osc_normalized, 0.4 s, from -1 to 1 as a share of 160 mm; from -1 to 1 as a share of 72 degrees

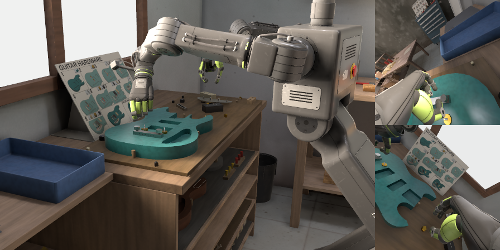R 482 -178 185, 0 1 -100, 96 29 0, 27, tips 15 26 124, 24 68 125, 6 68 125, -10 40 66, -21 39 60. L 533 215 103, -1 0 -100, 51 -86 -1, 11, tips 17 -28 106, 17 -65 108, 6 -43 74, -10 -40 66, -22 -39 59. Base. Camera -333 1240 496, 52 -80 -29, -84 -55 1

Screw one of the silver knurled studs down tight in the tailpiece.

[-0.001, -0.007, 0.000, 0.000, 0.000, 0.000, 0.43, 0.000, 0.000, 0.000, 0.000, 0.000, 0.000, 0.000, 0.000, 0.000, 0.000, 0.000, 0.000, 0.000, 0.000, 0.000, 0.003, -0.003, -0.039, 0.001, 0.001, 0.002, 0.76, 0.000, 0.000, 0.000, 0.000, 0.000, 0.000, 0.000, 0.000, 0.000, 0.000, 0.000, 0.000, 0.000, 0.000, 0.000, 0.000, 0.000, 0.000]
